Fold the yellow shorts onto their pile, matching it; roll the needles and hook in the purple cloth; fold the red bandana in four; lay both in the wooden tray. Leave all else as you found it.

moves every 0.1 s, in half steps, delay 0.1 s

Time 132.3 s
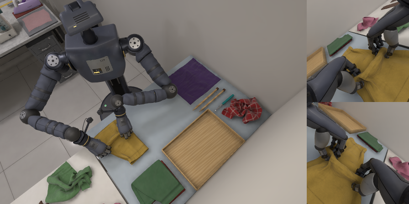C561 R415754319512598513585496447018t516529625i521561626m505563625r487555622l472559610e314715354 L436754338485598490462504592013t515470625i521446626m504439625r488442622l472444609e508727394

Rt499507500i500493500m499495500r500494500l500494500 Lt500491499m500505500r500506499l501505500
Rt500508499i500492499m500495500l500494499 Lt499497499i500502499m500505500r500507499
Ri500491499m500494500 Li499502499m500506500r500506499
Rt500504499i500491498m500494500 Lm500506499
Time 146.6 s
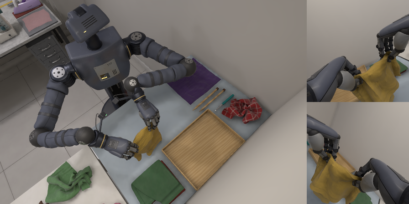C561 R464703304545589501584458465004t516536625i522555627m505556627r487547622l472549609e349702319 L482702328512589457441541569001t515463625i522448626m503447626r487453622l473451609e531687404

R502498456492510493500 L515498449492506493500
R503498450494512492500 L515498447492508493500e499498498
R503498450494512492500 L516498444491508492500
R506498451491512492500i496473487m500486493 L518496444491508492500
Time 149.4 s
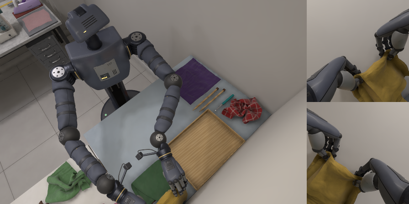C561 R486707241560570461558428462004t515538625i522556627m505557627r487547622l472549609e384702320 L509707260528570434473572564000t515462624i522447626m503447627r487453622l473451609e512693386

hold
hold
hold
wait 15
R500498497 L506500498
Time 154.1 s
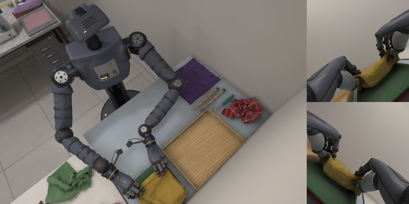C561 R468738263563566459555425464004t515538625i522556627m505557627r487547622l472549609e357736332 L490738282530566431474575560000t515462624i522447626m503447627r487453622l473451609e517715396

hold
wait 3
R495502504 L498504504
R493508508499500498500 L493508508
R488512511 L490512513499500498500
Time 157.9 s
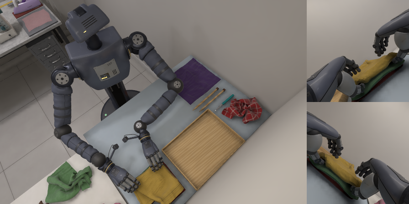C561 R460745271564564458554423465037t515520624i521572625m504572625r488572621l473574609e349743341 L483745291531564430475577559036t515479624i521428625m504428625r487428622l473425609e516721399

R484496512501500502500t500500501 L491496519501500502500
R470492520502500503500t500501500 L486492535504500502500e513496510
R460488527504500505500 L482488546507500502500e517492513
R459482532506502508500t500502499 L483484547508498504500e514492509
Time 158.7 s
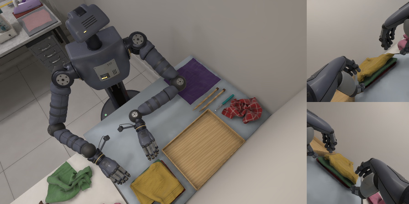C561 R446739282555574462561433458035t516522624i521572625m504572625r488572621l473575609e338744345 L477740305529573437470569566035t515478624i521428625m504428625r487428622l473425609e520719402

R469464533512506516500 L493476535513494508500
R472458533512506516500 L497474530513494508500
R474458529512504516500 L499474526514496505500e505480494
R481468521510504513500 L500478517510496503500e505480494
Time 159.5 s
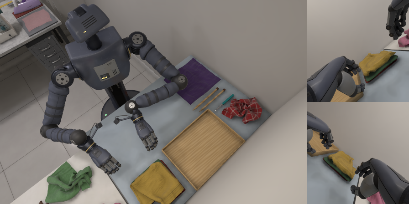C561 R437728291540586469568450447035t516522624i521572625m504572625r488572621l473575609e333736340 L476733315527582450461557572035t515478624i521428625m504428625r487428622l473425609e522715401

hold
L509498508501500502500t500496500i500505500m500505500r500506500l500505500
L521498519504500502500
L540498538509498506500i500505500m500505500l500505500
L555498551513496508500t500497500m500503500e544490552
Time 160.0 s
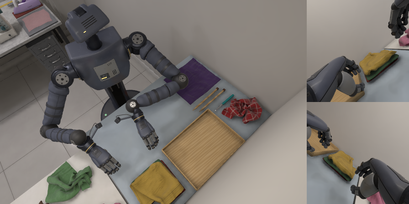C561 R437728291540586469568450447035t516522624i521572625m504572625r488572621l473575609e333736340 L479733317527583451461556573029t515475624i521432625m504431625r487432622l473429609e524715403

L566498559513494508500t500495499i500503499m500502499e548484562
L568498562514496509500t500499500i500501500m500501500e549478570
L568498562516496508500t500497500i500503500m500502500e547478574
L570498561516494508500t500491498i500505499m500503499e541476576
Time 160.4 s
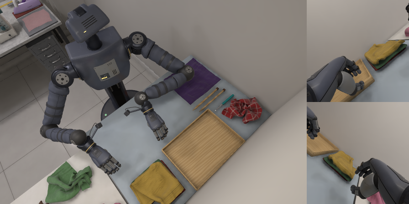C561 R437728291540586469568450447035t516522624i521572625m504572625r488572621l473575609e333736340 L491733329523589460455546577022t515471624i521435625m504434625r487433622l473431609e534712416

L570500561516494508500t500499500i500501500m500501500
L570500561514496509500t500503501i500497501m500498501
R500500500 L570500561513496508500i500496501m500498501
L570502561513494508500
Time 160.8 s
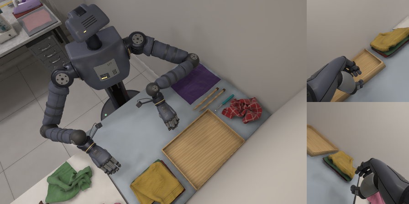C561 R437728291540586469568450447035t516522624i521572625m504572625r488572621l473575609e333736340 L506733343518594471450534579018t515469624i521437625m504436625r487433622l473431609e542707434

L570504561512492509500
L570506558510494507500e510466587
L570506558510494507500e505464588
L571508559510494507500e499464586
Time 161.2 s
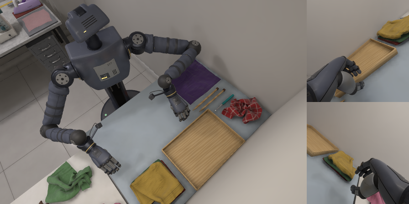C561 R437728291540586469568450447035t516522624i521572625m504572625r488572621l473575609e333736340 L521734356513597480445524580022t515472624i521435625m504435626r487433622l473431609e545701454

L568510559512494506500
L564508552510494507500
L547506537508496504500
L531506525505498504500
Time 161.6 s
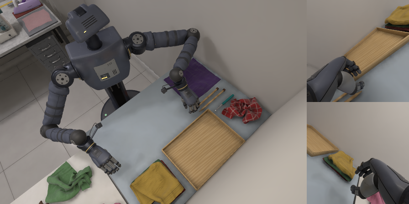C561 R437728291540586469568450447035t516522624i521572625m504572625r488572621l473575609e333736340 L535736369509599488440515579022t515472624i521435625m504435626r487433622l473431609e544694471

L514504512
hold
hold
hold
Le499510498
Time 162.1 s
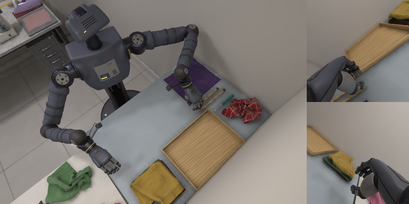C561 R437728291540586469568450447035t516522624i521572625m504572625r488572621l473575609e333736340 L539737372507599490439512578022t515472624i521435625m504435626r487433622l473431609e543693475

Le498522497
L500500500
Le496526495
Le496532498
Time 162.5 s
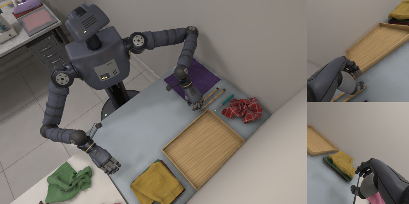C561 R437728291540586469568450447035t516522624i521572625m504572625r488572621l473575609e333736340 L539737372507599490439512578022t515472624i521435625m504435626r487433622l473431609e543695475

Le495534496
Le494538495
Le491544492
Le490548493
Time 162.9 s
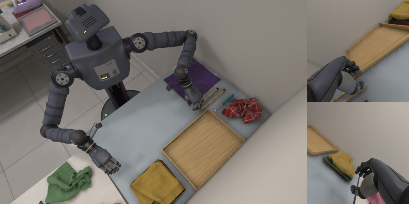C561 R437728291540586469568450447035t516522624i521572625m504572625r488572621l473575609e333736340 L539736372507599490439512578022t515472624i521435625m504435626r487433622l473431609e542703474

Le487552490
Le484560485
Le479568481
Le474574475
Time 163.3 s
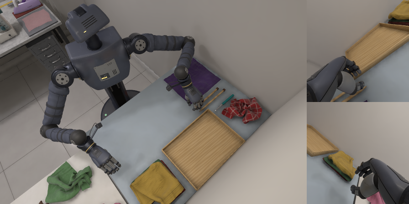C561 R437728291540586469568450447035t516522624i521572625m504572625r488572621l473575609e333736340 L539736372507599490439512578022t515472624i521435625m504435626r487433622l473431609e539714472

Le467576469
Le463578463
Le458576459
Le468554467
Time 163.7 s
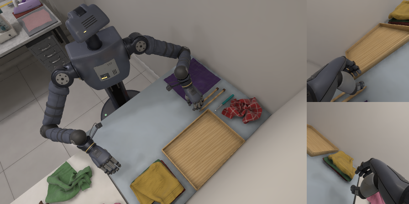C561 R437728291540586469568450447035t516522624i521572625m504572625r488572621l473575609e333736340 L539736372507599490439512578022t515472624i521435625m504435626r487433622l473431609e532730466

L500500500
hold
hold
hold
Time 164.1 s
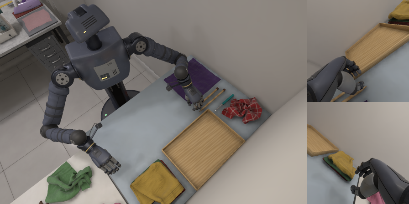C561 R437728291540586469568450447035t516522624i521572625m504572625r488572621l473575609e333736340 L539736372507599490439512578022t515472624i521435625m504435626r487433622l473431609e528737462

L513500510502498499500
L527500523503498500500
L543504538502498503500
L558506549502496503500
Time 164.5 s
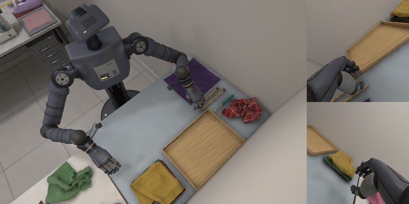C561 R437728291540586469568450447035t516522624i521572625m504572625r488572621l473575609e333736340 L542737374507599491438511578022t515472624i521435625m504435626r487433622l473431609e529736464

L561510552504496502500
L558512549505496504500
L555516544505496504500
L552520544504496502500
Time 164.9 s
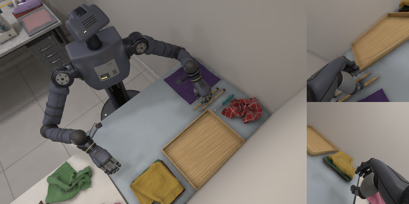C561 R437728291540586469568450447035t516522624i521572625m504572625r488572621l473575609e333736340 L554739385505600494436508576022t515472624i521435625m504435626r487433622l473431609e528734475

L547530540504498502500
L541538535502498503500
L531538525
L519530516503500500500
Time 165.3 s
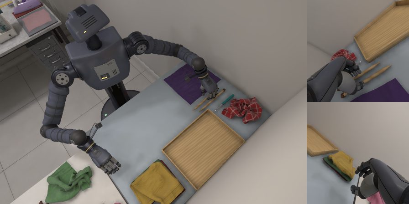C561 R437728291540586469568450447035t516522624i521572625m504572625r488572621l473575609e333736340 L564745394502600496434504575022t515472624i521435625m504435626r487433622l473431609e524735481

L509516506
L502506503
hold
L500500500
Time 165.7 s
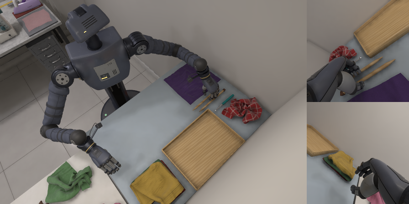C561 R437728291540586469568450447035t516522624i521572625m504572625r488572621l473575609e333736340 L567749396502600498435503576022t515472624i521435625m504435626r487433622l473431609e523736483

hold
L499504498
L499508498
L499514498
L502516499
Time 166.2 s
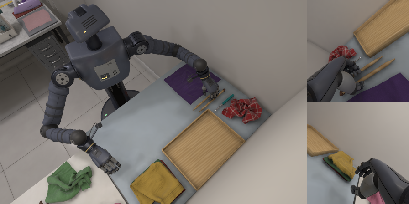C561 R437728291540586469568450447035t516522624i521572625m504572625r488572621l473575609e333736340 L567750396502600498434503575022t515472624i521435625m504435626r487433622l473431609e522736483

L502516499
L499516498
L499514498
L500510500
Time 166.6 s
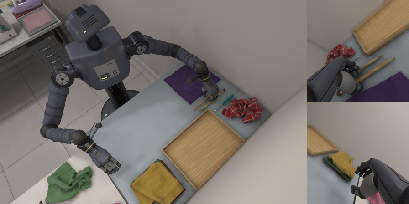C561 R437728291540586469568450447035t516522624i521572625m504572625r488572621l473575609e333736340 L567753396502600498434503575022t515472624i521435625m504435626r487433622l473431609e521738483

L500506500
Lm500499500
hold
hold
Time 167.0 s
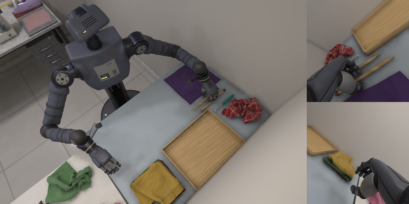C561 R437728291540586469568450447035t516522624i521572625m504572625r488572621l473575609e333736340 L567755396502600498434503575022t515472624i521435625m504435625r487433622l473431609e521738483

Lt500499500i500501500r500502500
Lt500495500i500505500m500504500r500506500l500505500
Lm500505500
Lt500495500i500506500r500506499l500505500
Lt500495500i500506500m500505500r500506499l500505500
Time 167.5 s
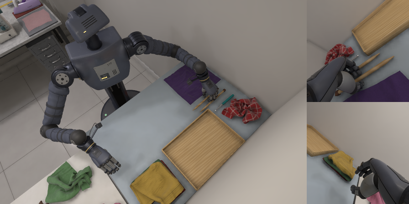C561 R437728291540586469568450447035t516522624i521572625m504572625r488572621l473575609e333736340 L567755396502600498434503575016t515469625i521438626m504437625r487438622l472435609e521738483

Lt500495500i500506500m500505500r500506500l500504500
Lt500494500i500506500m500505500r500505500l500505500
Lt500499499i500501499m500505500r500505500l500505500
Lt500495499i500503499m500500499r500505500l500507500
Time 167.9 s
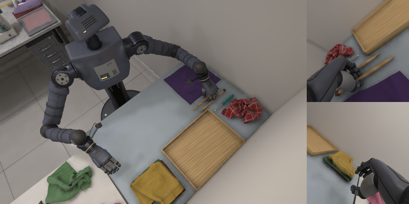C561 R437728291540586469568450447035t516522624i521572625m504572625r488572621l473575609e333736340 L567755396502600498434503575009t515467625i521443626m504443626r487445622l472440609e521738483

Lt500490497i499505498m500501499r500501500
Lt501485496i499507498r501502499
Lt501484495m500502499r501503499
Lt501486496r501503499
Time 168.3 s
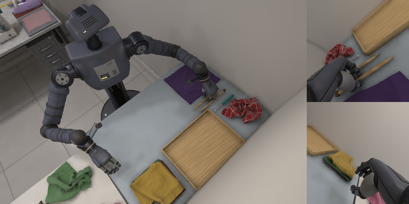C561 R437728291540586469568450447035t516522624i521572625m504572625r488572621l473575609e333736340 L567755395502600498435503576007t515466625i521444626m504443625r487446622l472447609e521738483

Lm500503499
Li500508497
hold
L500500500
L500492500
L500486500
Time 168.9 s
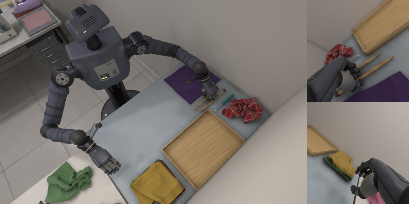C561 R437728291540586469568450447035t516522624i521572625m504572625r488572621l473575609e333736340 L567754395502600498435503576007t515466625i521444626m504444625r488446622l472447609e521738483

L500482500
L500482500
L500482500
L500488500t501493498i499504499
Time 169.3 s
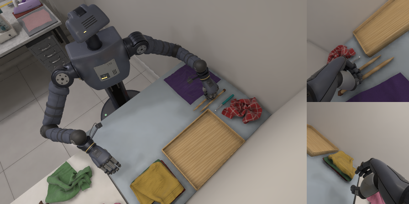C561 R437728291540586469568450447035t516522624i521572625m504572625r488572621l473575609e333736340 L567751396502600498434503575000t515458623i521448624m504446624r488449621l472447609e522737482

L500494500i499505499m500501500
Lt500500502i500502501m500503501
Lt500500501
Lt500501500i500502499m500499500
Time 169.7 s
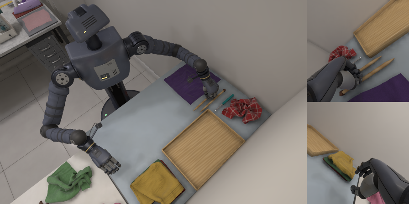C561 R437728291540586469568450447035t516522624i521572625m504572625r488572621l473575609e333736340 L567750395502600498434503575000t515459624i521447626m504448625r488449621l472447609e523736482

Lt500502500i500497501m500499499
Lt500513502i501483503m501505491r500505497l501501499
Lt500526503i499470503m502513474r502515481l506510492
Lt500543500i497460499m502510459r503516460l510518474
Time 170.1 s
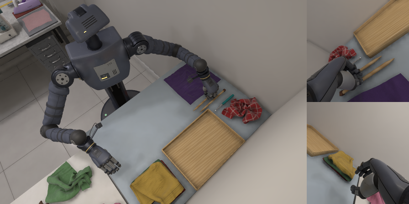C561 R437728291540586469568450447035t516522624i521572625m504572625r488572621l473575609e333736340 L567750395502600498434503575006t515466626i521439628m505451619r488452619l473448608e523736482

Lt501536498i496461496m501504464r502505453l507513459
Lt501526496i495474495m500496476r500497468l501503463
Lt500514497i496487496m500497490l498496478
Ll499497492
